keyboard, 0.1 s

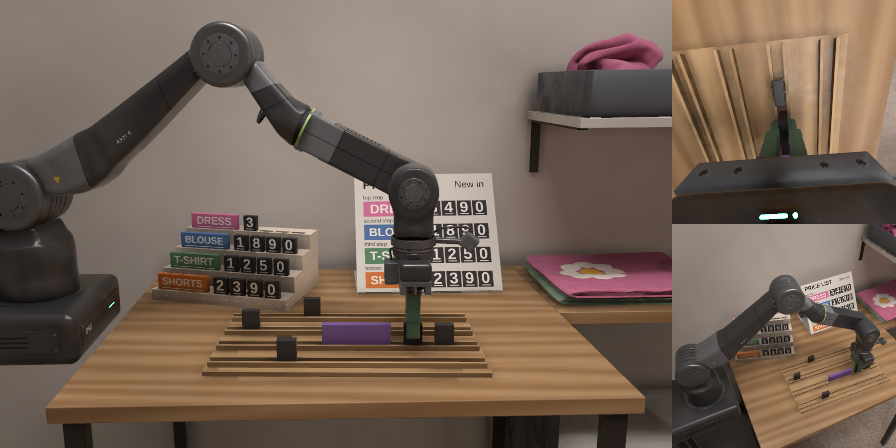R 118 383 1012, 1 100 0, -4 0 -100, 11. Base. Camera 1225, 0 20 98, 100 1 0

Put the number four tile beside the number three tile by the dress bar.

> r7 x11
